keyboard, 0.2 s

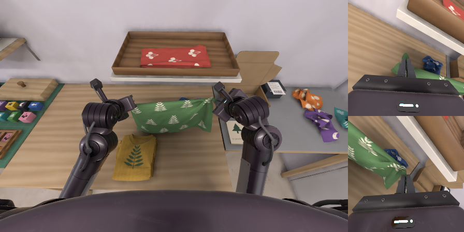R 185 422 365, -8 67 74, 63 -54 55, 3. L -192 421 360, 0 64 77, 94 -26 23, 2. Base. Head 0 55. Camera 1493, 0 82 57, 100 0 0

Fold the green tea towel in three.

R> r17 x3 L> r16
